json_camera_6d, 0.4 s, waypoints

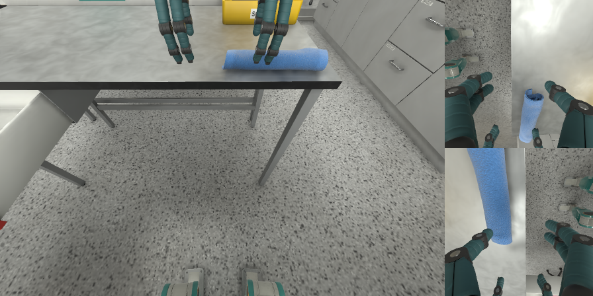R 79 -223 321, -10 49 87, 1 87 -49, 87, tips 0 -53 146, 12 51 147, -12 51 147. L -75 -225 323, 11 49 86, 1 -87 50, 87, tips 0 53 145, 12 -52 147, -12 -52 147. Base. Head 0 56. Camera 1027, 0 -56 -83
{"right": {"position": [0.079, -0.223, 0.321], "rotation": [0.995, 0.043, 0.088, 0.005, 0.872, -0.489], "gripper": 0.087, "thumb": [0.000, -0.053, 0.146], "index": [0.012, 0.051, 0.147], "middle": [-0.012, 0.051, 0.147]}, "left": {"position": [-0.075, -0.225, 0.323], "rotation": [-0.994, 0.050, 0.100, 0.007, -0.868, 0.496], "gripper": 0.087, "thumb": [0.000, 0.053, 0.145], "index": [0.012, -0.052, 0.147], "middle": [-0.012, -0.052, 0.147]}, "base": [0.000, 0.000, 0.000], "head": [0.001, 0.978]}

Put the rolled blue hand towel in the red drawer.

{"right": {"position": [0.079, -0.223, 0.321], "rotation": [0.995, 0.043, 0.088, 0.005, 0.871, -0.491], "gripper": 0.088, "thumb": [0.000, -0.053, 0.146], "index": [0.012, 0.052, 0.147], "middle": [-0.012, 0.052, 0.147]}, "left": {"position": [-0.075, -0.225, 0.323], "rotation": [-0.994, 0.050, 0.101, 0.007, -0.868, 0.496], "gripper": 0.088, "thumb": [0.000, 0.053, 0.145], "index": [0.012, -0.052, 0.147], "middle": [-0.012, -0.052, 0.147]}, "base": [0.000, -0.046, 0.000], "head": [0.002, 0.977]}
